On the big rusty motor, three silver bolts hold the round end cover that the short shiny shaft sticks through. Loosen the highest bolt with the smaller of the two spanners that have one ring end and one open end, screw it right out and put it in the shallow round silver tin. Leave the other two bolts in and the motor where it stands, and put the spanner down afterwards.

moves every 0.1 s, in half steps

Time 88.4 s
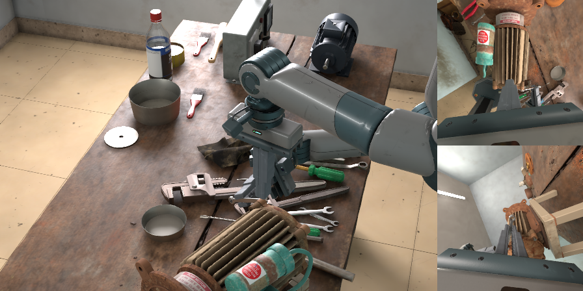C538 R506761532449487415538585464009e626763597 L516727498500600500418500557000e585662447

R494458507531498537500
R496458506531498537500
R497458503531498537500
R499458503531498537500
R502458499531498537500
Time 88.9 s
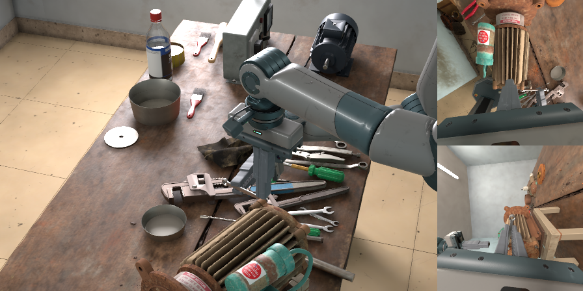C538 R504753533451496413514598488009e621762604 L516727498500600500418500557000e585662447

R504458498531498537500
R505458496531498537500
R507458495530498535500
R510458493530498535500
R511458491530498535500
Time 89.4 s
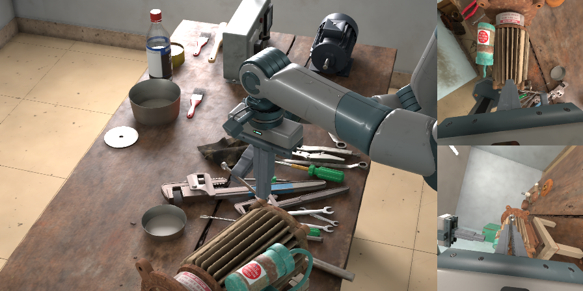C538 R503746533451505413489599512009e618760611 L516727498500600500418500557000e585662447

R513460490533498536500
R514460487533498536500
R516462487533498536500e484494513
R518464486530496535500e485494511
R519464483530496535500
